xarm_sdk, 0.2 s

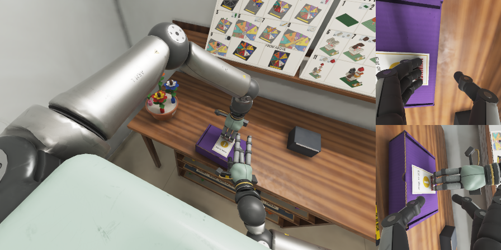R 451 -17 905, 85 39 -37, 42 -4 91, 51, tips 0 -35 145, 23 102 129, 0 34 147, -23 101 131. L 598 24 854, 13 -2 -99, 98 -11 14, 62, tips 0 39 145, 23 -39 147, 0 -40 147, -23 -38 147. Base. Camera 120 31 1500, 52 26 -81, 44 -90 0
right.set_servo_cartesian([451.1, -16.8, 905.1, 112.1, -11.3, 110.0])
right.set_gripper_position(343)
right.move_thumb(0.0, -34.9, 145.3)
right.move_index(23.0, 102.4, 129.4)
right.move_middle(0.0, 33.7, 146.9)
right.move_ring(-23.0, 101.0, 130.6)
left.set_servo_cartesian([597.7, 24.2, 854.0, 172.2, 0.4, 83.8])
left.set_gripper_position(415)
left.move_thumb(0.0, 39.3, 144.7)
left.move_index(23.0, -38.7, 147.0)
left.move_middle(0.0, -40.0, 146.7)
left.move_ring(-23.0, -37.8, 146.5)
base.move(0.0, 0.0, 0.0)

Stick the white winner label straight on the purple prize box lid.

right.set_servo_cartesian([456.1, -46.1, 910.7, 115.4, -11.3, 109.4])
right.set_gripper_position(403)
right.move_thumb(0.0, -39.5, 145.3)
right.move_index(23.0, 102.4, 129.5)
right.move_middle(0.0, 37.6, 146.7)
right.move_ring(-23.0, 103.2, 128.5)
left.set_servo_cartesian([582.6, 26.3, 860.4, 171.5, 0.8, 83.8])
left.set_gripper_position(426)
left.move_thumb(0.0, 40.2, 144.7)
left.move_index(23.0, -42.8, 147.6)
left.move_middle(0.0, -40.4, 147.1)
left.move_ring(-23.0, -38.5, 147.1)
base.move(0.1, 0.0, 0.0)
